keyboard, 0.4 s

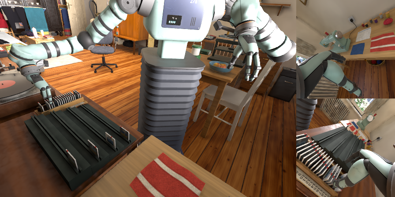R -423 379 556, -1 100 0, 77 1 -64, 39, tips 13 4 105, 12 74 105, 5 37 56. L 312 157 462, 0 100 0, -13 0 99, 81, tips 13 10 103, 18 -89 104, 3 -90 105. Base. Camera 1217, 4 52 85, 100 -7 0

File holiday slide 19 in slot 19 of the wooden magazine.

R> d80 r7 s32 middle 0 -1 4
